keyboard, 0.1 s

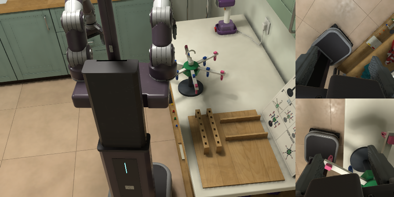R 32 1111 1699, 0 100 1, 95 0 30, 80. L -380 1090 1641, 0 100 0, 82 0 58, 94. Base. Camera 1363, -5 68 73, 100 7 0

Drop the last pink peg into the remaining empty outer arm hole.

R> a23 r8 s4 q3
